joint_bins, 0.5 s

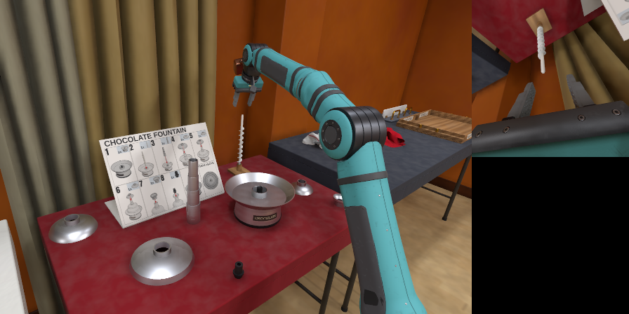R joints 5 27 55 0 71 1, 1011 -76 342, 44 -4 -90, 9 100 0, 56. Camera -94 521 637, 81 -43 -40, -44 -89 5

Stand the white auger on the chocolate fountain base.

129 130 137 129 115 128 130
